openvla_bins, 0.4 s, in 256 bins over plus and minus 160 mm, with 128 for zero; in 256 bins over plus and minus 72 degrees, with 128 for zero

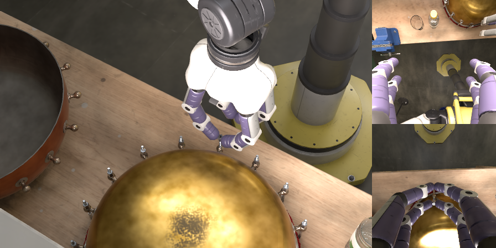R 82 0 1122, 3 49 87, 84 45 -29, 0, tips 30 -10 234, 29 12 234, -29 15 235, -29 -17 235. L 437 -88 840, 3 49 87, -81 -50 31, 202, tips 29 117 235, 29 -117 235, -29 -117 235, -29 117 235. Camera 1101, -3 -49 -87

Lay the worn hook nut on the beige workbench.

116 125 130 126 100 78 0 128 128 128 128 128 128 128 128 128 128 129 128 128 128 128 128 128 128 255 128 128 128 128 128 128 128 128 128 128 128 128
